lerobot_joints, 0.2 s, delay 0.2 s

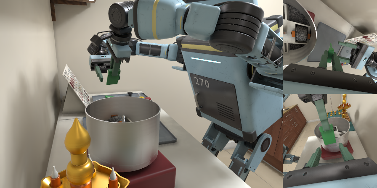R joints 120 51 -93 95 144 -54 -62, 532 -119 1097, 1 87 -50, 100 -1 0, 58. L joints 134 14 -94 75 -58 71 -119, 537 -52 1135, 1 -47 -88, 1 -88 47, 15. Torso joints 431. Base. Camera 770 636 1261, -43 -86 -28, -90 44 2
{"right_j1.pos": 120.4, "right_j2.pos": 50.7, "right_j3.pos": -93.0, "right_j4.pos": 94.8, "right_j5.pos": 144.3, "right_j6.pos": -53.6, "right_j7.pos": -62.0, "right_grip.pos": 52, "left_j1.pos": 134.1, "left_j2.pos": 13.7, "left_j3.pos": -93.8, "left_j4.pos": 75.5, "left_j5.pos": -58.2, "left_j6.pos": 70.8, "left_j7.pos": -118.8, "left_grip.pos": 13, "t1.pos": 431.0, "forward.pos": 0.0, "left.pos": 0.0, "turn_left.pos": 0.0}

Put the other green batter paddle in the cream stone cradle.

{"right_j1.pos": 125.3, "right_j2.pos": 65.2, "right_j3.pos": -98.2, "right_j4.pos": 102.7, "right_j5.pos": 139.6, "right_j6.pos": -54.9, "right_j7.pos": -53.0, "right_grip.pos": 52, "left_j1.pos": 135.2, "left_j2.pos": 12.8, "left_j3.pos": -96.8, "left_j4.pos": 60.1, "left_j5.pos": -56.0, "left_j6.pos": 85.8, "left_j7.pos": -132.2, "left_grip.pos": 0, "t1.pos": 428.2, "forward.pos": 0.0, "left.pos": 0.1, "turn_left.pos": 0.0}
